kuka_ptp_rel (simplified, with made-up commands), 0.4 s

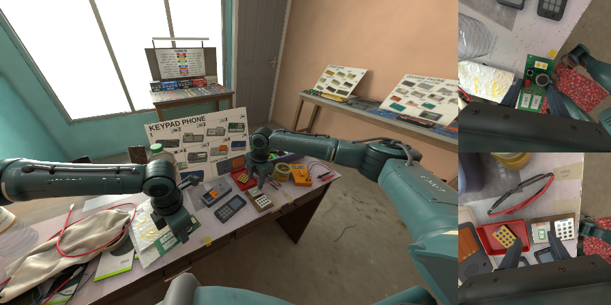R joints 78 43 -88 86 81 -82 -64, 516 -234 62, 1 1 -100, -95 -30 -1, 51. L joints 95 27 -107 115 88 -75 26, 365 62 92, -1 0 -100, -88 -48 1, 49. Torso joints 326. Base. Head -14 36. Camera 114 -21 530, 78 -20 -59, -24 -97 0

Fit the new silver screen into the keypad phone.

R: PTP_REL {A1 -0.59, A2 2.53, A3 0.29, A4 4.04, A5 -0.39, A6 -0.14, A7 6.39}
L: GRIP(44.2)
